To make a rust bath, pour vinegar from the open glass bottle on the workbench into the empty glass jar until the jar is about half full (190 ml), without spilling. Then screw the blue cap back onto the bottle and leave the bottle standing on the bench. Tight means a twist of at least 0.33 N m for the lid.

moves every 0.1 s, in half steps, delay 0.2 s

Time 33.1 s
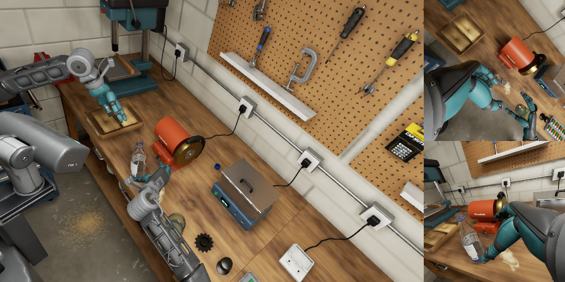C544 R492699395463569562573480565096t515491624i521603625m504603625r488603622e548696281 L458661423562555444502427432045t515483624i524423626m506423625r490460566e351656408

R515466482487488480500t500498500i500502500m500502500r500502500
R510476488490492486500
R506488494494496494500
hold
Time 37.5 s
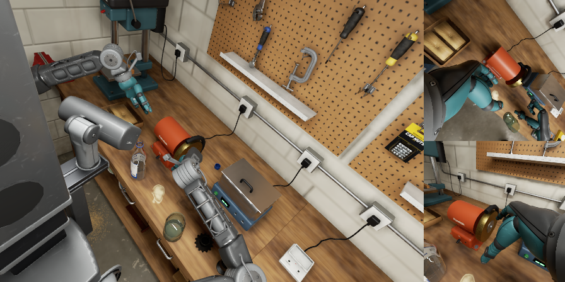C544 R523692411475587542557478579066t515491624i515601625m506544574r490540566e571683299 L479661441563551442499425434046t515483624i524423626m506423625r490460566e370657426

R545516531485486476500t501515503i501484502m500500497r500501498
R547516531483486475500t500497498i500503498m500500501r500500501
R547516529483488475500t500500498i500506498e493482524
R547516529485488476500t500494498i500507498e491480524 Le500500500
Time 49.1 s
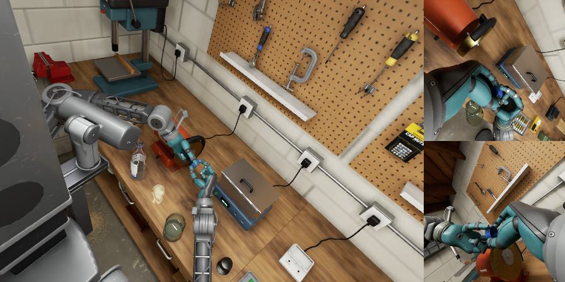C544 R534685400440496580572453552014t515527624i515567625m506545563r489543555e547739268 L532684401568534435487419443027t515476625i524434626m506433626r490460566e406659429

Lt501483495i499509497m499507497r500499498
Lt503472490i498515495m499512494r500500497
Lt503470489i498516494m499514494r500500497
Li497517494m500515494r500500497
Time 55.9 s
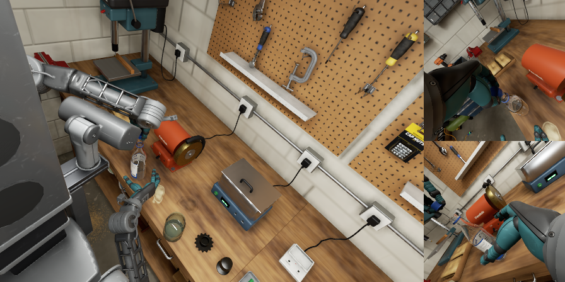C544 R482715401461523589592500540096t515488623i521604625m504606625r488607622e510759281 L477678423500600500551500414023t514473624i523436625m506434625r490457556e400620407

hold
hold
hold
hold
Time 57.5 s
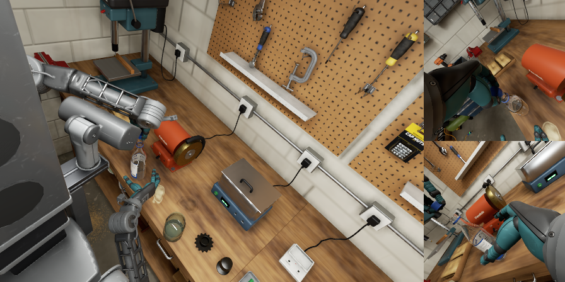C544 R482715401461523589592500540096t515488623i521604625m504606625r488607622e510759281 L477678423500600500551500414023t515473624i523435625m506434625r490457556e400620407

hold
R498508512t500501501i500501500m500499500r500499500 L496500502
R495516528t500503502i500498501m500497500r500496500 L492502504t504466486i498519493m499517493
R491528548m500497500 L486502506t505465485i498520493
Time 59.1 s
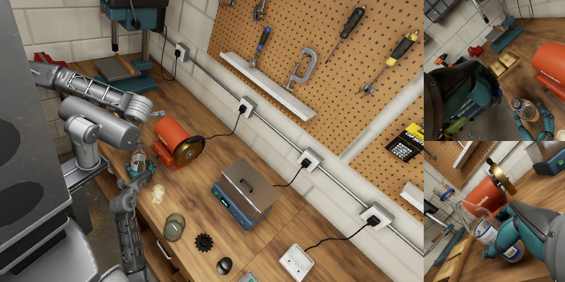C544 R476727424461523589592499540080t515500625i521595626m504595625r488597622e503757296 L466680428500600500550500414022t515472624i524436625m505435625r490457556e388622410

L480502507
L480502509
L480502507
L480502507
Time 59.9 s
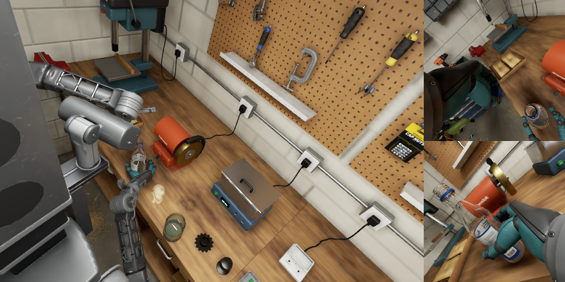C544 R476727424461523589592500540083t515498624i521596626m504596625r488597622e503757296 L458681431500600500550500414022t515472624i524436625m505435625r490457556e380625411

L480502507
L480502507e478504497
L480502507t504465485i496521492e478504495
L480502507e478506497
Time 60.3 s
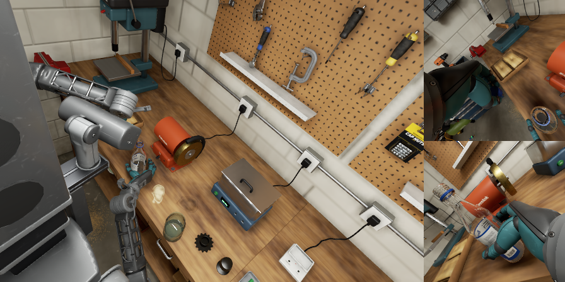C544 R476727424461523589592499540083t515498624i521596626m504596625r488597622e503757296 L453681433500600500550500414022t515472624i524436625m505435625r490457556e375627411

L480504509e478508499
L480502509
L480502507
L480502507
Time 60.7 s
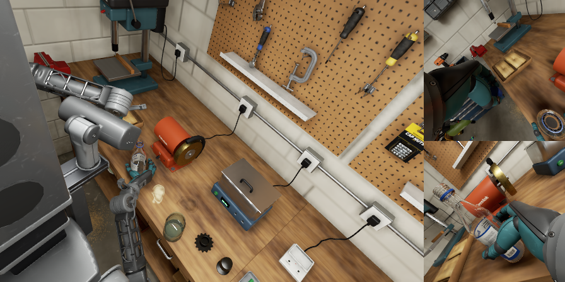C544 R476727424461523589592500540083t515498624i521596626m504596625r488597622e503758296 L449682435500600500551500414022t515473624i523436625m505435625r490457556e372628411

L480502507
L478502507
L478502507
L480504507
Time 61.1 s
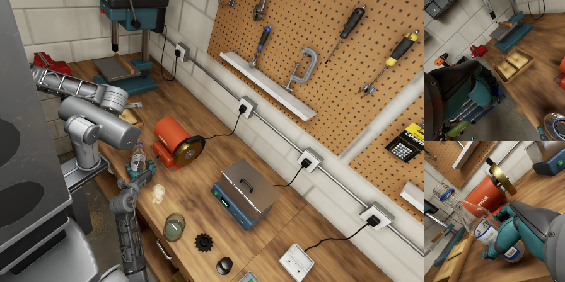C544 R476727424461523589592499540083t515498624i521596626m504596625r488597622e503758296 L445682436500600500551500414022t515473624i523436625m505435625r490457556e367631411

L480502507
L480502507
L480502507
L480504509
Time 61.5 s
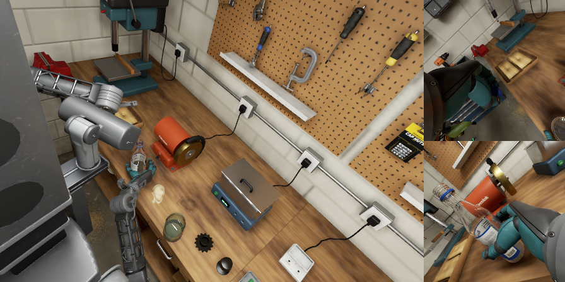C544 R476727424461523589592499540083t515498624i521596626m504596625r488597622e503758296 L441683438500600500551500414022t515473624i523436625m505435625r490457556e363633411

L480502509
L480502507
L480502507
L480504507
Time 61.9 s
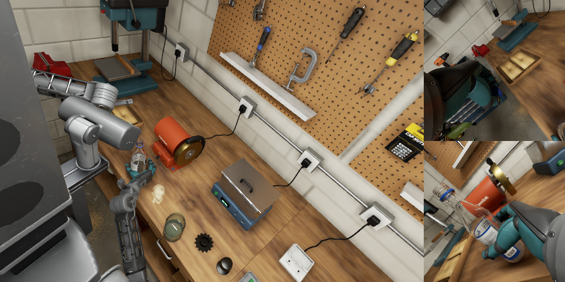C544 R476727424461523589592500540083t515498624i521596626m504596625r488597622e503758296 L437683440500600500551500414022t515473624i523436625m505435625r490457556e358636411

L480502507t503465485m501517493
L480502507e480524503
L478502507e480528505
L478504509
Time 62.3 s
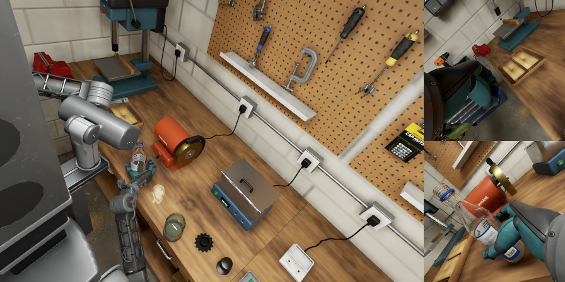C544 R476727424461523589592500540083t515498624i521596626m504596625r488597622e503758296 L433684441500600500551500414023t514473624i523436625m506435625r490457556e355638411

L480502507
L480502507
L480502507
L480504507
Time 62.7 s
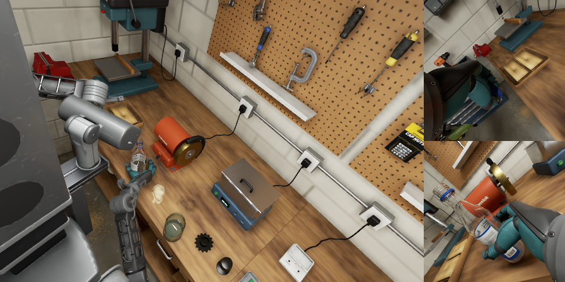C544 R476727424461523589592499540083t515498624i521596626m504596625r488597622e503757296 L429684443500600500551500414023t513473624i524436625m507434625r490457556e352643412

L480502507
L480502507e486530504
L480502507
L484504508t506465485
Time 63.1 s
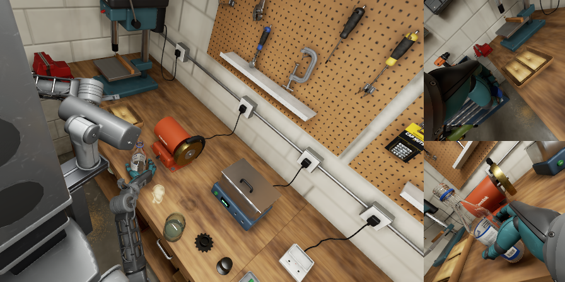C544 R476727424461523589592500540083t515498624i521596626m504596625r488597622e503757296 L425685444500600500551500414023t513473624i524436625m507434625r490457556e348647411

L488500506
hold
L498500500
hold
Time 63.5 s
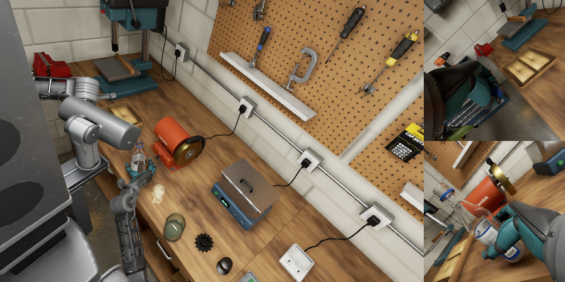C544 R476727424461523589592499540083t515498624i521596626m504596625r488597622e503757296 L421685446500600500551500414023t514473624i524436625m507434625r490457556e345652411

Rt500506500i500496500m500495500r500496500
hold
Rt500506500i500496500m500495500r500496500
Rt500505500i500496500m500495500r500496500
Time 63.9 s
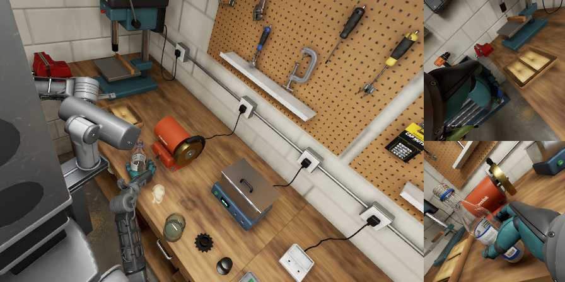C544 R476727424461523589592499540077t515501624i521594626m504594625r488595622e503757296 L421685446500600500551500414023t514473624i524436625m507434625r490457556e345652411

Rt500505500i500496500m500495500r500496500
Rt500505500i500496500m500495500r500496500 Lt507464485m499518492
Rt500505500i500496500m500495500r500496500
Rt500499500i500496500m500495500r500496500
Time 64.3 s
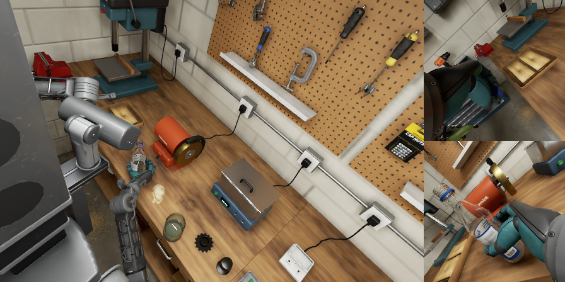C544 R476727424461523589592500540065t515507624i521589625m504587625r488590622e503757296 L421685446500600500551500414023t514473624i524436625m507434625r490457556e345652411

Rt500499500i500496500m500495500r500495500
Ri500495500m500501500r500495500
Rm500501500r500495500
Rt500508500m500497499r500495500
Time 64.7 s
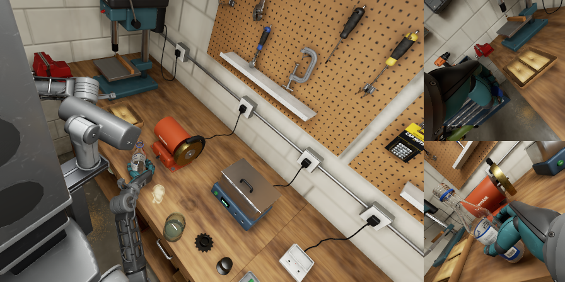C544 R477727424461523589592499540062t515507624i521583626m504584626r488583622e503757296 L421685446500600500551500414023t516473624i524436626m507435625r490457556e345652411

Rt501524498i500489499m500492499r500497499
Rt502537493i500481497m500489498r500495499
Rt503540491i500479497m500488498r500494499
Rt503540490i499477496m500486497
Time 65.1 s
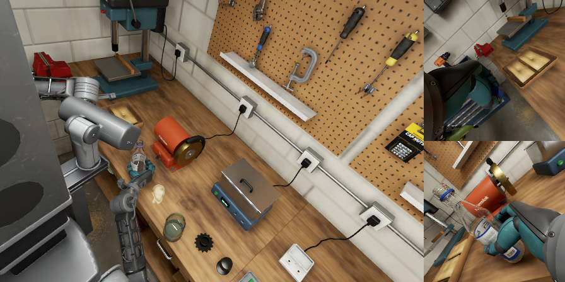C544 R476727424461523589592499540058t515509624i521582625m504583625r488583622e503757296 L421685446500600500551500414023t516473624i524436626m507435625r490457556e345652411

hold
hold
Lt503464484
L502500500
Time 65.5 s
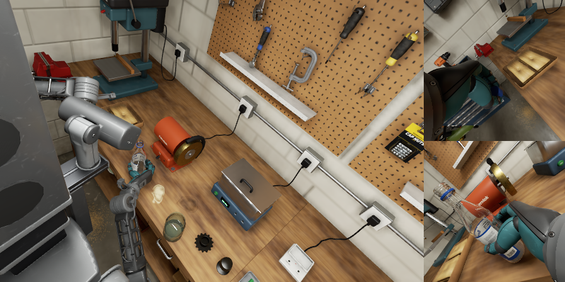C544 R476727424461523589592499540057t515510624i521582625m504583625r487582621e503757296 L421685446500600500551500414023t516473624i524436626m507435625r490457556e345652411

L512498496
L526498491
L551496479
L575494470
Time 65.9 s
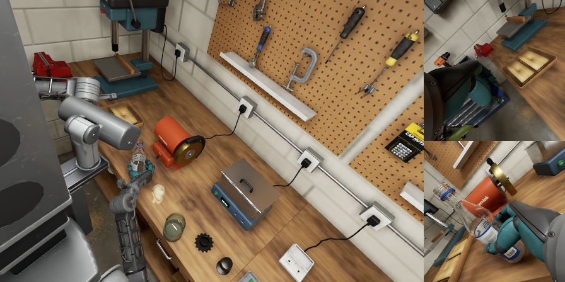C544 R476727424461523589592499540057t515510624i521582625m503583625r487582621e503757296 L423685445500600500551500414023t515473624i524436625m507435625r490457556e346651412

L593492463e584432514
L603492461e596430511
L605490459e602438507
L605492459e604446503
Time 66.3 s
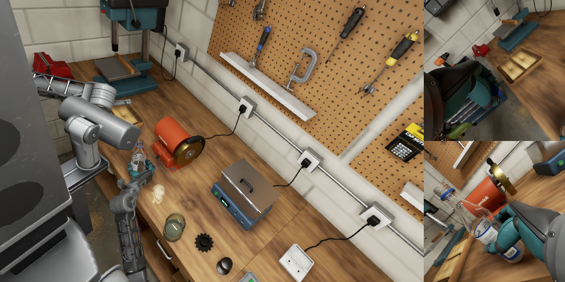C544 R476727424461523589592499540057t515510624i521582625m503583625r487582621e503757296 L438684439499600500551501414023t515473624i524436625m507435625r490457556e358641414

L599496461e598442487
L593498463e595450483
L585502466e586466487
L579504468e580482492
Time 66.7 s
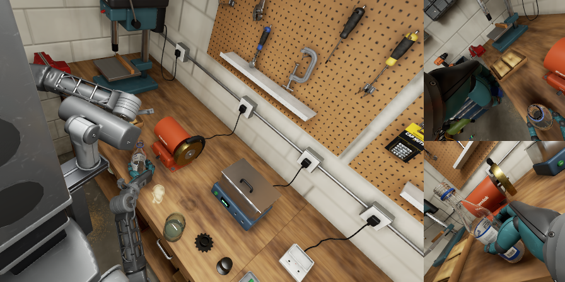C544 R476727424461523589592499540057t515510624i521582625m503583625r487582621e503757296 L459683430499600500551501414023t515473624i524436625m507435625r490457556e379629414

L563508476e566492494
Rt501540490m501486498 L549510481e548498495
L528510489e528500499
L514506494
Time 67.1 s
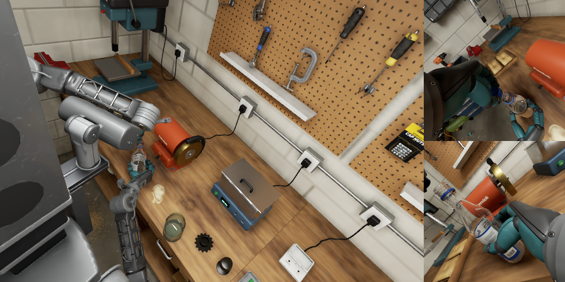C544 R476727424461523589592499540057t515510624i521582625m504583625r487582621e503757296 L474684424499600500551500414023t515473624i524436625m507435625r490457556e398624411

L504504498
R500500500500500502500
hold
hold
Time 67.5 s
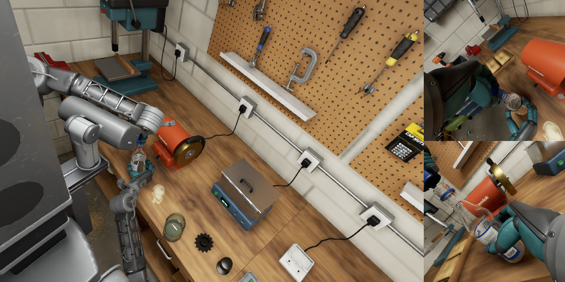C544 R476727424461523589592499540057t515510624i521582625m504583625r487582621e503757296 L476685423500600500551500414023t515473624i524436625m507435625r490457556e400624411

Lt505464484i497520492
L500500502
L500504504
L500508506
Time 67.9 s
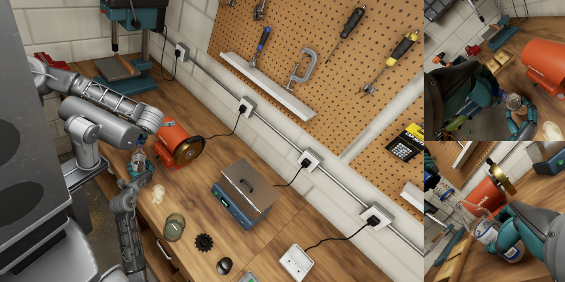C544 R476727424461523589592500540057t515510624i521582625m504583625r487582621e503757296 L476685423500600500550500414023t515473624i524436625m507435625r490457556e400624411

L500514506
L500516506
L500516502
L500514500
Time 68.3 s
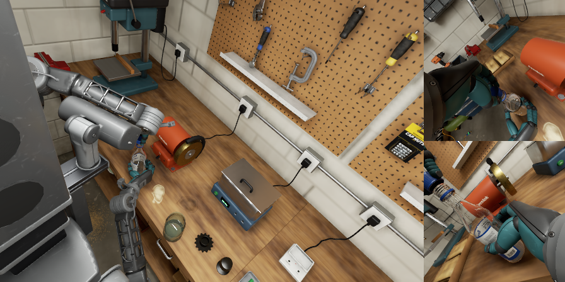C544 R476727424461523589592500540057t515510624i521582625m504583625r487582621e503757296 L476687424500600500550500414023t515473624i524436625m507435625r490457556e400624412

L500514500
L500514500500506500500
L500508500500542498500
L500504500498584498500e426514514
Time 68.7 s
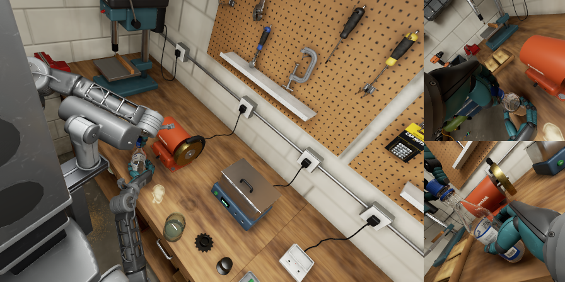C544 R476727424461523589592500540057t515510624i521582625m504583625r487582621e503757296 L476690424500600500549500413023t515473624i524436625m507435625r490457556e400626413

L500504500498608498500
L500502500500612498500
L500502500500614498500e393558521
L498502500498614498500
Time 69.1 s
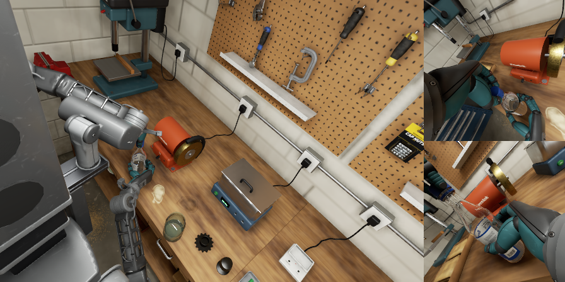C544 R476727424461523589592500540057t515510624i521582625m504583625r487582621e503757296 L477690424500600500496500400023t516473624i524436625m507435625r490457556e389628415

L498502500498610498500
L498502500498606498500e430568510
L500502500500602498500
L500502500498598498500
